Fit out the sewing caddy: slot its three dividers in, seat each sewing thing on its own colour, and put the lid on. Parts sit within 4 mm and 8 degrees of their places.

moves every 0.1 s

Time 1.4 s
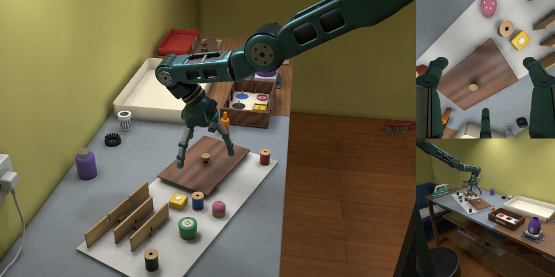C533 R494675511500600500401500514148t500416653i573542653m427542653e533594489

hold
R495499494499497501500t500506500i495497500m505497500
R488498486498492503500t500512500i490494500m510494500
R480496475498486505500t500511500i490494500m510494500
R474494466497481506500t500509500i491495500m509495500
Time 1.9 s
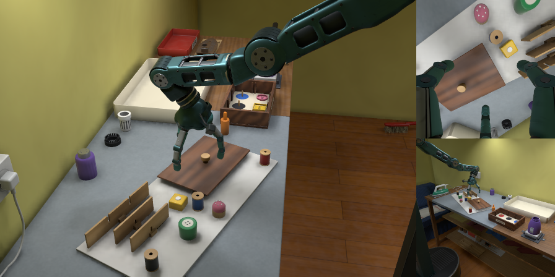C533 R488674503495600497400495499127t500428653i562536653m438536653e532595485

R471493458496477506500t500506500i491495500m509495500
R470491452496474507500t500505500i491495500m509495500
R473491448495473507500t500505500i491495500m509495500
R476490447495473506500t500507500i491495500m509495500
R479489446496473506500t500508500i490494500m510494500
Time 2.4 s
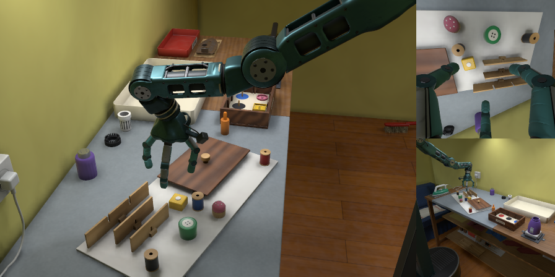C533 R473669475488598484414482453100t500438653i549528653m451528653e529594471

R483489444496473506500t500508500i490494500m510494500
R488490443496472505500t500508500i490494500m510494500
R490488442496472505500t500508500i490494500m510494500
R494488442496472505500t500508500i489494500m511494500
R497488442497472505500t500509500i489494500m511494500
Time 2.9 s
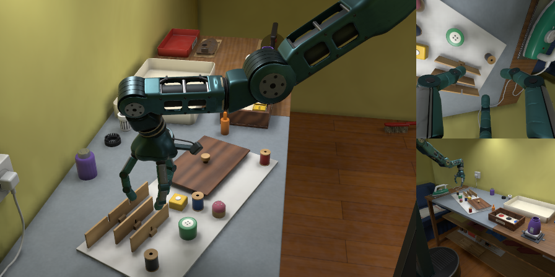C533 R468663443491595471452471417068t500451653i533519653m467519653e529595455

R501488442498472504500t500512500i489493500m511493500
R505487442498471504500t500512500i489493500m511493500
R508487442498471504500t500513499i494497499m505497499
R512487443498471504500t500513499i494497499m506497499
R515486444499470504500t500513500
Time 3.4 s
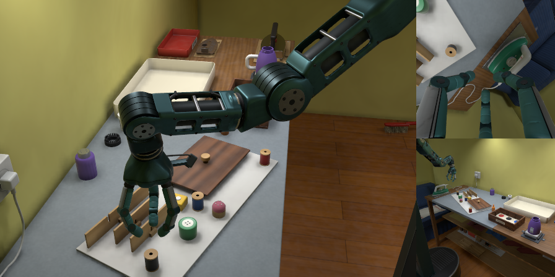C533 R471656414501594467499467406039t500468652i522513652m478513652e533596439

R519487445500470504500t500502500i496498499m504498499
R522487446500470504500t500509496i484491493m516491493
R525486448500469504500t500504500i499500501m501500501
R527486449501469504500t500510497i492496496m508496496
R530486450502469505500t500497502i507504503m493504503
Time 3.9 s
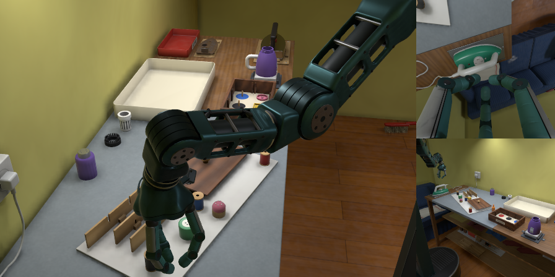C533 R486648382513595473559471425015t500481650i512507649m488507649e541597424

R532485451502468505500t500498501
R536484453502468505500t500497502
R538483455503468506500
R540484457503467507500
R541483459503467508500
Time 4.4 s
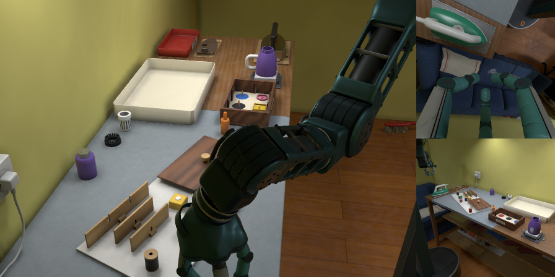C533 R507639358514598488595483473027t500478652i519511652m481511652e554597411

R543483461504468508500
R543483466504470508500
R540484470504472508500
R533487477503477507500
R524489483502483505500
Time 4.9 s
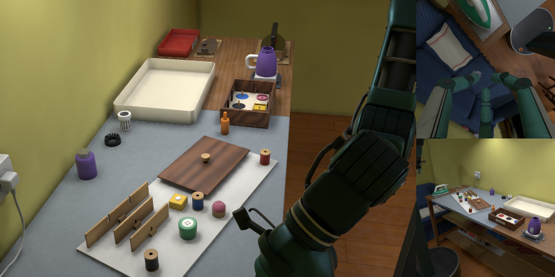C533 R527631342502600499597498523027t500478652i519511652m481511652e568598402

R515494491501490503500
hold
R500500500
hold
hold
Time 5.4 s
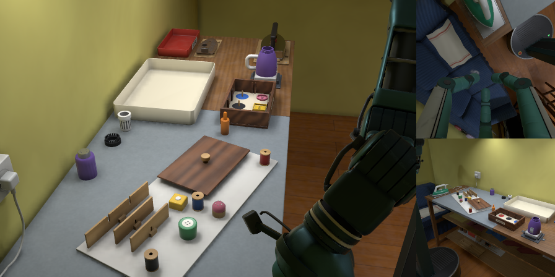C533 R530630340500600500596500528027t500478652i519511652m481511652e571598401

B500500495
B500500482
B500500464
R498500502 B500500449
B500500439
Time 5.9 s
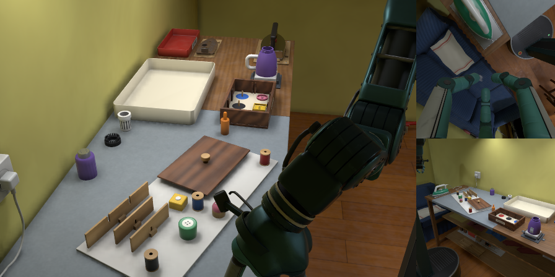C533 R516630352500600500599500517027t500478652i519511652m481511652e565598406

B500500435
B500500436
B500500442
B500500453
B500500468
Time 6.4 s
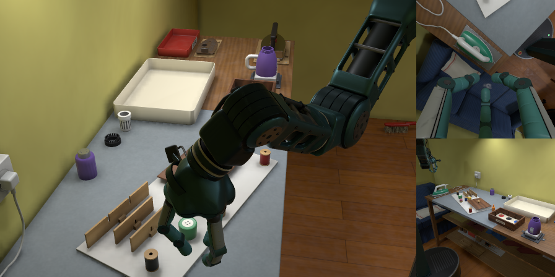C533 R497630374500600500600500496027t500478652i519511652m481511652e555598419

B500500485
R501500499 B503500491
R501500498 B510500483
B519499467
R497500503 B527499453
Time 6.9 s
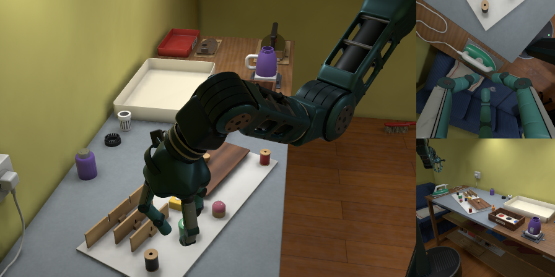C533 R485630388500600500599500487027t500478652i519511652m481511652e548598426

R495500506 B533498442
B537498434
R499500503 B539498430
B539497430
B538497431
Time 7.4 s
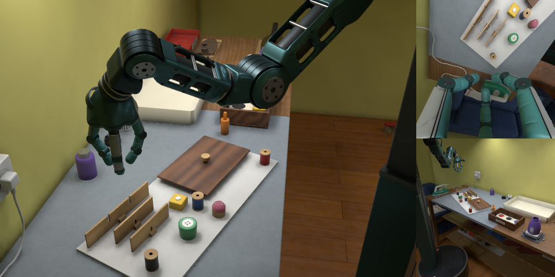C533 R456630432500600500593500464027t500478652i519511652m481511652e526598456

B535498439
B530498450
B523499460
B514499474
R502499495 B506500489
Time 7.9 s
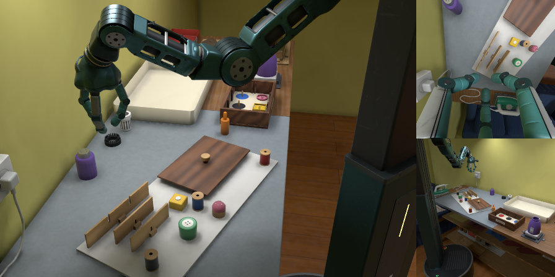C533 R441630471500600499586499448027t500478652i519511652m481511652e514598480

R503499494
hold
hold
hold
hold
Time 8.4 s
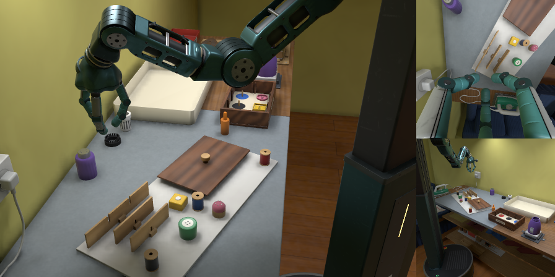C533 R442630470500600500585500448027t500478652i519511652m481511652e514598480

hold
hold
hold
hold
hold
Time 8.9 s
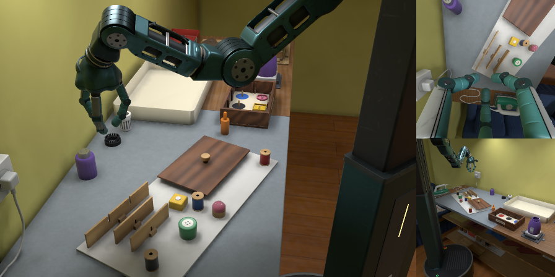C533 R442630470500600500585500448027t500478652i519511652m481511652e514598480

R500504501e500504500
R500511501e500511500
R500519500e500518500
R500524500e501522500
R500525500e501522500
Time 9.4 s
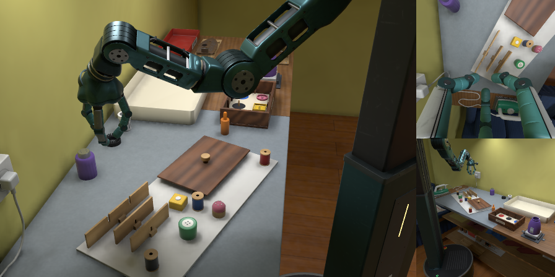C533 R442639470500600500585500448027t500478652i519511652m481511652e515605480

R500522500e501521500
R500520500e500520500
R500519500e500520500
R500519500e500520500
R500516500e499519500
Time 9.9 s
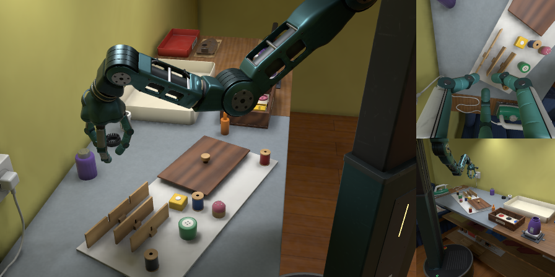C533 R442650470500600500585500448027t500478652i519511652m481511652e515617480

R500509500e498514499
hold
hold
R501500500
hold
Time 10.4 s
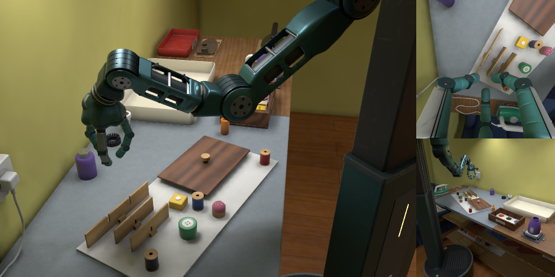C533 R442652470500600500585500448027t500478652i519511652m481511652e514620480

hold
R500506501
R500515503
R501527504
R501537503500501500500
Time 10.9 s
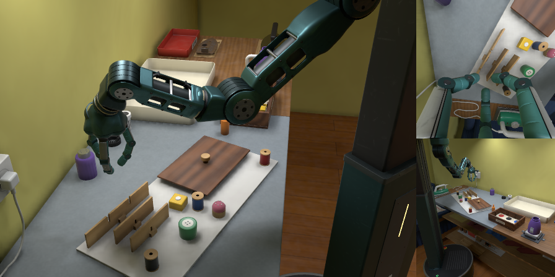C533 R442660471500600500585500448027t500478652i519511652m481511652e516622481

R500544501
R500545500
R500540500
R500532500
R501520500
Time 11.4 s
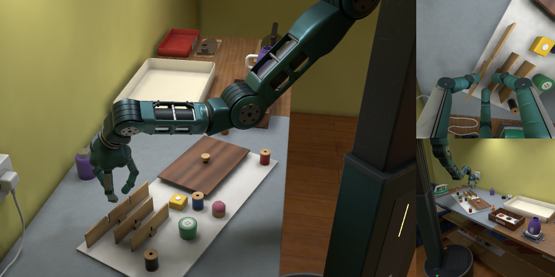C533 R442681471501600500585499447027t500478652i519511652m481511652e519626482

R501508500
hold
hold
R500507502
R500515503
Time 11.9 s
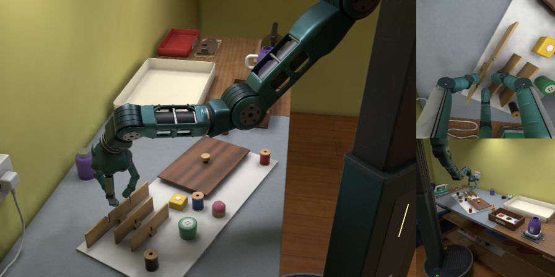C533 R442683471500600500585500447027t500478652i519511652m481511652e520627483

R501519503
R500519501
R500516500
R500512500
R501507500
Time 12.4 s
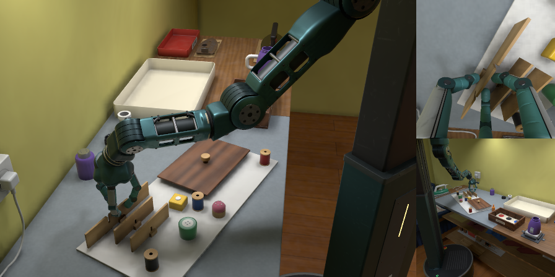C533 R442693472500600500585500447027t500478652i519511652m481511652e520627483

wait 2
R500500500
hold
Rt500503500i498499500m502499500
Rt500505500i496498500m504498500
Rt500505500
